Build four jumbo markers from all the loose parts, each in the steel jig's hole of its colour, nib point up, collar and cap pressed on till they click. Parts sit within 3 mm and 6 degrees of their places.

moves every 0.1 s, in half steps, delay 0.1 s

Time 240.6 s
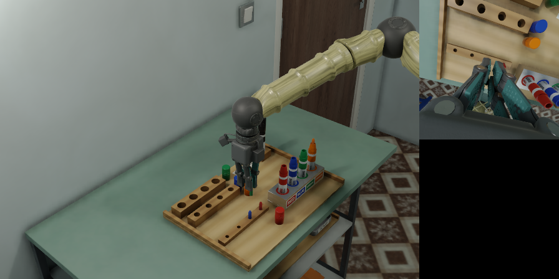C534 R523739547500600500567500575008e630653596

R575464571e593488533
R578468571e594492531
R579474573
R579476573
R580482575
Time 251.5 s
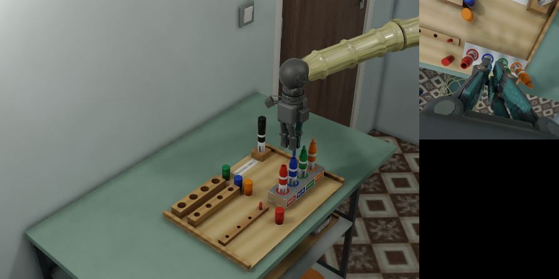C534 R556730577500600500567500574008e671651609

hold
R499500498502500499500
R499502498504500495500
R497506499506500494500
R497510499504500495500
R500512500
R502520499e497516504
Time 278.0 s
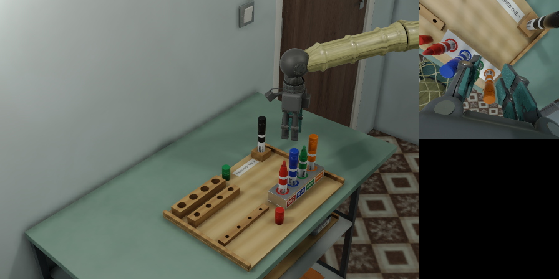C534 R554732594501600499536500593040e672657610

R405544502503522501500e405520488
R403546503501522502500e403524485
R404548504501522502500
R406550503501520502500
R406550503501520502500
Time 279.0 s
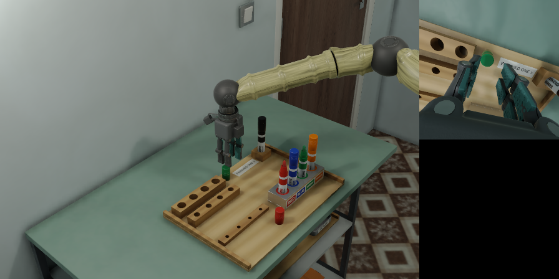C534 R509755595501600499566500575040e627669598

R489510501
hold
hold
hold
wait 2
R503500501
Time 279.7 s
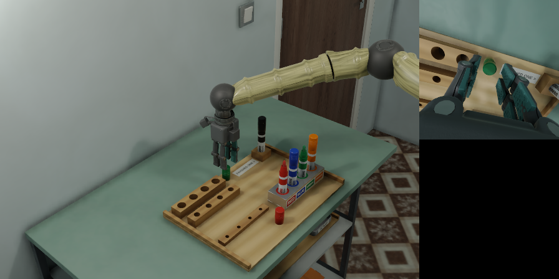C534 R507757595500600500566500575040e624671596

hold
hold
hold
R499506498
R500512500
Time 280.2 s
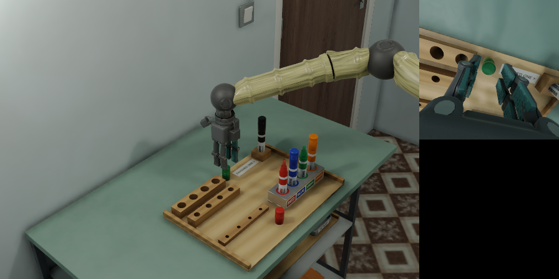C534 R507758595500600500566500575040e624672597

R500524500
R500530500
R500528500
R500518500
hold
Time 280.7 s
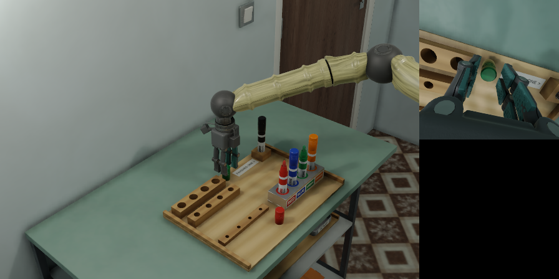C534 R507764596500600500566500575040e624675596

hold
R500500500500500500474
R500500500
hold
hold
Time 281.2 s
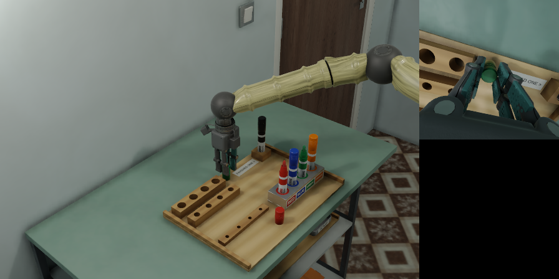C534 R507765596500600500566500575025e624675596

R499498498
R502488499
R508478498
R527462495
R546450489
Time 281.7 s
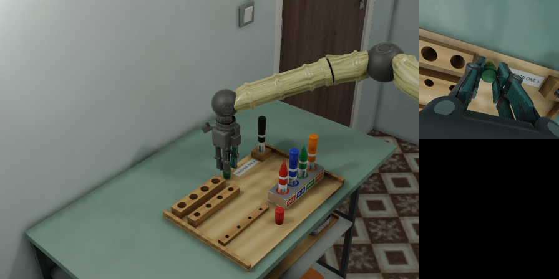C534 R508762595500600500566500575024e625674597

R566438487
R578436485
R582436483
R583436482
R583436482
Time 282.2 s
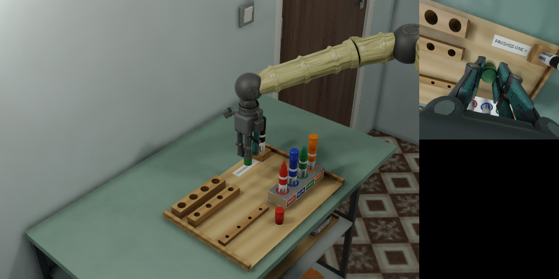C534 R529743591499600501566500575024e647660605

R585440481
R585440481
R586442483
R588442482e583484510
R588446482
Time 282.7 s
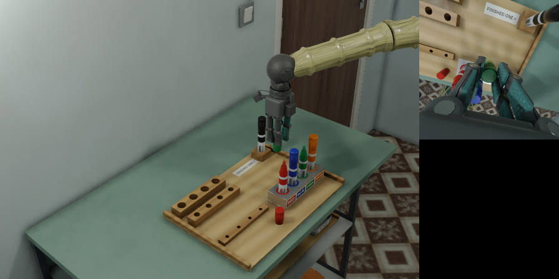C534 R550729588499600501566500575024e666653608

R580458484
R568470486
R546490489498500496500
R524504494
R508508498
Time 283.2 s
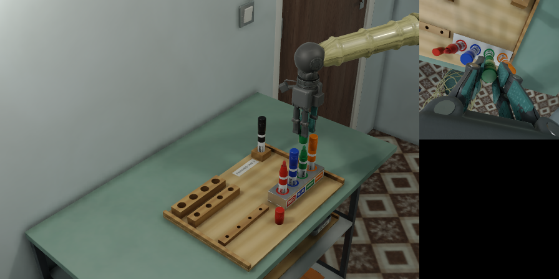C534 R567721584500600500566500575024e684651610

R502502499
hold
hold
R499502498
R499508498
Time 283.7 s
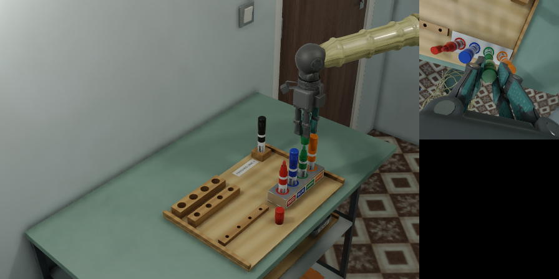C534 R568722584501600500566500575024e685652610

R499520498
R499532498
R499542498
R500546500
R500542500
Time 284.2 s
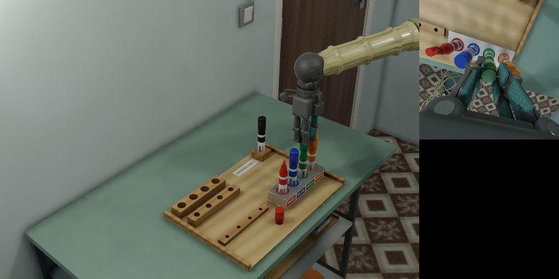C534 R568731584501600500566500575024e684655610

R502536499
R501528497
R501528497
R500528500
hold
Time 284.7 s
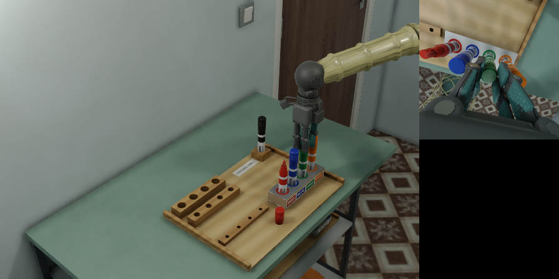C534 R568735584500600501566500575024e683656611

hold
hold
R501514502
R501502502
R501500502
R500500500500500500513
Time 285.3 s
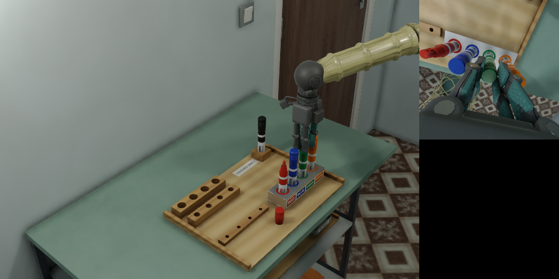C534 R568735584500600500566500575024e684656611

hold
hold
hold
R500496500
R500488500
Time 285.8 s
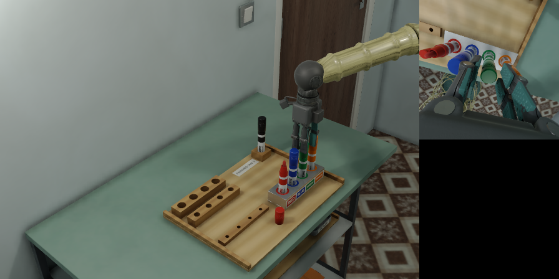C534 R568735584500600500566500575038e684656611

R499478498
R495466491e499492498
R489460481
R477470458
R465482435500500500503
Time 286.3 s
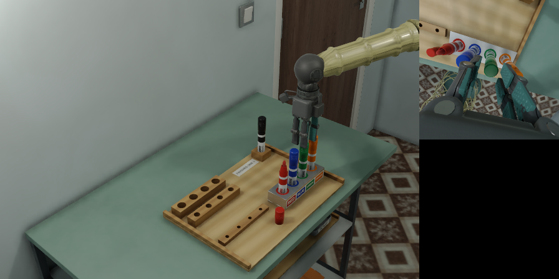C534 R567727582500600500566500575038e681653610

R455496417
R451504410
R450516409e420492487
R452526412e417502486
R456542419e423514488
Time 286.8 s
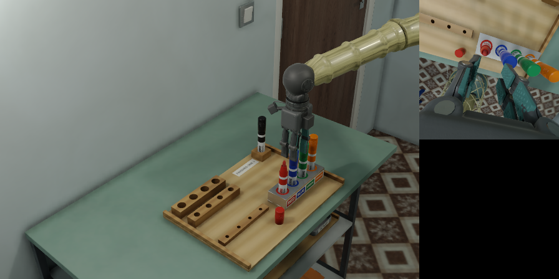C534 R555728559500600500566500575041e661649606

R461558428e427520487
R469574444
R477584458
R487584473
R493574488
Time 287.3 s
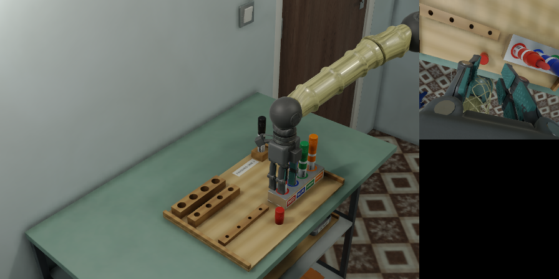C534 R546746543501600500566500575041e645657603

R498554496
R499532498
R501514497
hold
R500500500
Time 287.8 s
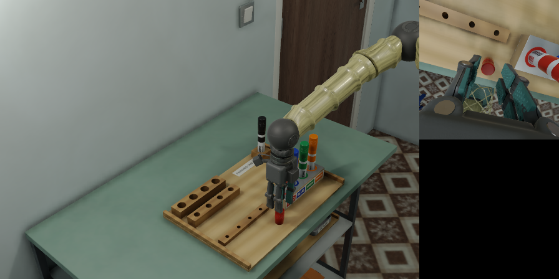C534 R546757542500600499566500575041e642661603

hold
R500502500
R501508497
R500516496
R501528497
R500538500
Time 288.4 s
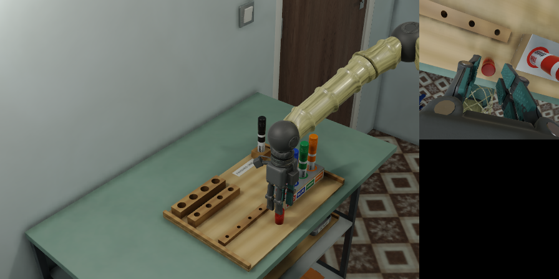C534 R546759541500600499566500575041e642661603

R500534500
R499522498e496518502
R499510498
hold
hold
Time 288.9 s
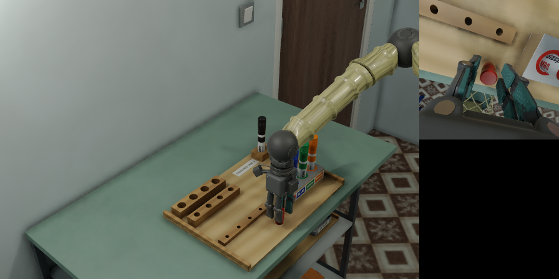C534 R546766541500600499566500575041e640666603

R502500499500500500474
hold
hold
hold
hold
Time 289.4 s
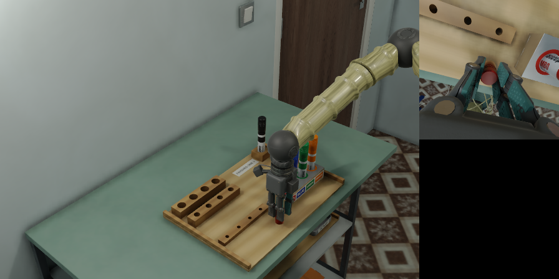C534 R546766541500600499566500575025e641666604

hold
R499494498
R499482498
R500462500
R499438503
R501416506
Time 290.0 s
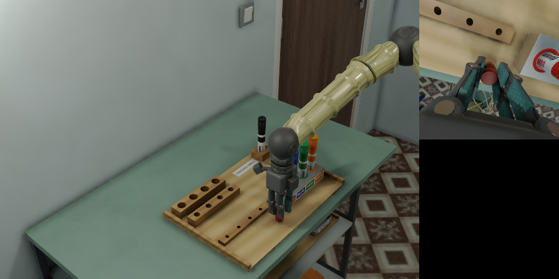C534 R546762541500600499566500575024e641664604

R502402512
R505398522e535458501
R507400533e540462503
R510410547e543466504
R512420564e551470506
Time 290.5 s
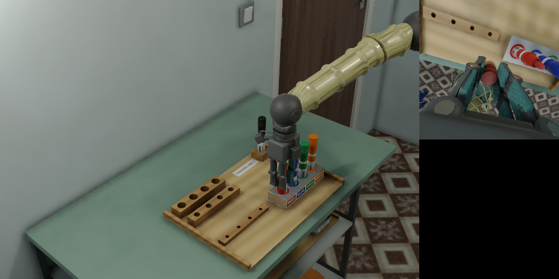C534 R547737546500600500566500575024e650652604

R515438569e549482507
R514456568e543494508
R510480552
R506502531
R502512512
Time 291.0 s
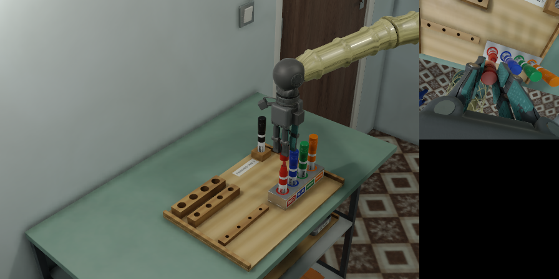C534 R550722564500600499566501575024e662648606

hold
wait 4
R499500498
hold
R499500498
hold
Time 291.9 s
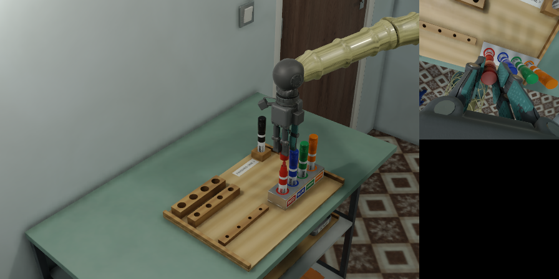C534 R550724565500600500566500575024e662649606

hold
R499502498
R499506498
R500518500
R500532500
R500542500
R500546500
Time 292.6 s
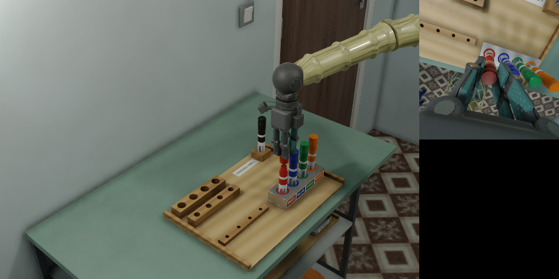C534 R550729565500600500566500575024e661651607

R501542497
R501536497
R500528500
R500530500
hold
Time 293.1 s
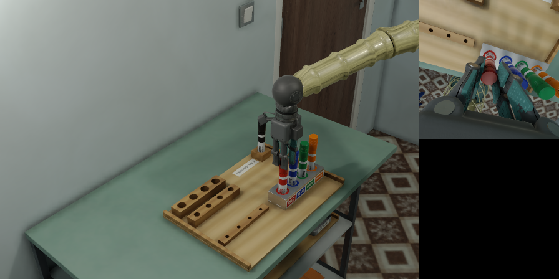C534 R550736564500600500566500575024e660654607

R499530503
hold
hold
R500514500
R500502500
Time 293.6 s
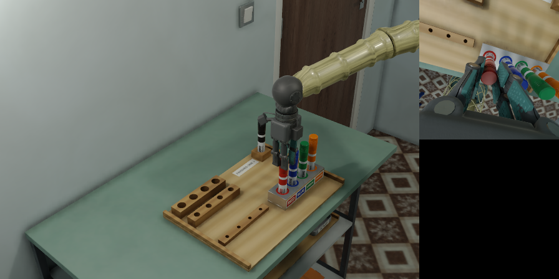C534 R550736564500600500566500575024e660654607

R500500500
R500500500500500500513
hold
hold
hold
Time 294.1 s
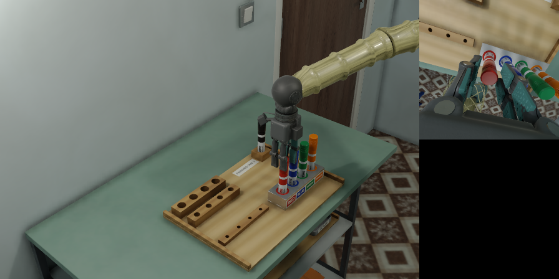C534 R550736565501600500566500575038e660653607

R500496500
R500486500
R499472498
R499446498
R499424498
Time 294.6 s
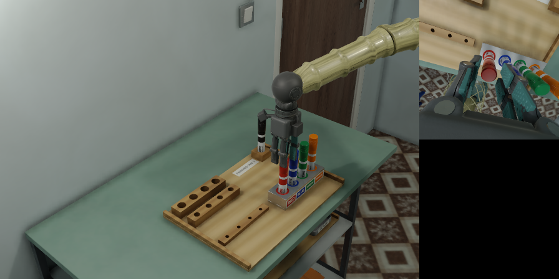C534 R550730565500600500566500575038e661650606

R502414499e512468493
R502418499500500500540e508476493
R500438500500500500540e506478494
R499462498499500498540
R497484499499500498540
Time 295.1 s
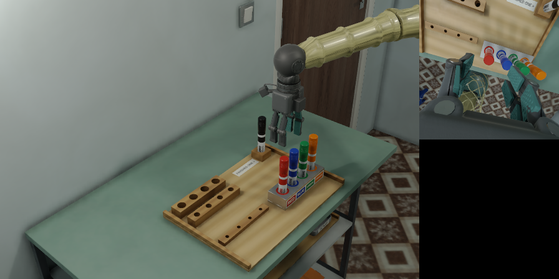C534 R550712565500600500566500575083e663644605

R497494499500500500529
hold
R502500499
hold
hold
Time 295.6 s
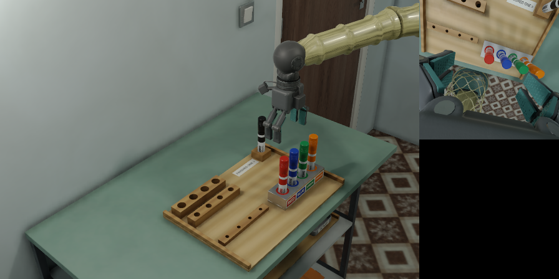C534 R550711565500600500566500575112e664643605

hold
hold
hold
hold
hold
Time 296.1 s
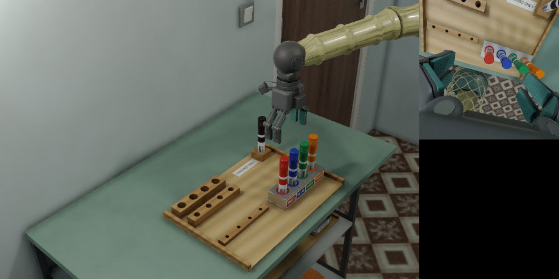C534 R550711565500600500566500575112e664643605

hold
hold
hold
hold
hold
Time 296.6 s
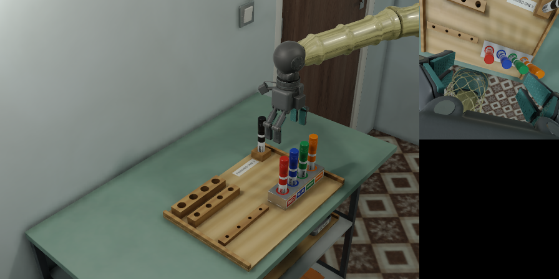C534 R550711565500600500566500575112e664643605

done
